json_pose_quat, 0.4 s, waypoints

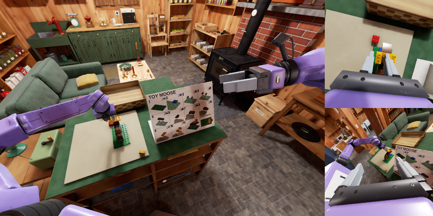R 490 -105 1314, -1 94 -33, 95 -10 -30, 94. L 516 414 989, 30 21 -93, 56 -83 0, 29. Base. Camera 130 18 1522, 70 15 -70, 21 -98 0
{"right": {"position": [0.490, -0.105, 1.314], "rotation": [0.471, -0.660, -0.480, -0.336], "gripper": 0.094}, "left": {"position": [0.516, 0.414, 0.989], "rotation": [0.057, -0.939, -0.288, -0.179], "gripper": 0.029}, "base": [0.000, 0.000, 0.000]}

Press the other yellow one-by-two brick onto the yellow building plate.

{"left": {"position": [0.511, 0.403, 1.013], "rotation": [0.055, -0.943, -0.278, -0.177], "gripper": 0.032}}
